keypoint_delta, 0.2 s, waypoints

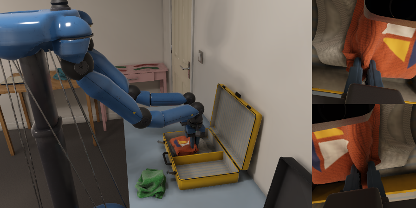R 183 757 1159, -2 100 6, 99 1 17, 15. L 165 760 1275, 0 100 -8, -99 -1 -16, 11. Base. Camera 831, -1 40 92, 100 4 0

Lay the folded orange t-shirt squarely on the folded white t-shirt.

R508509501508501501495501499 L508508502505501501495501500 B500500500
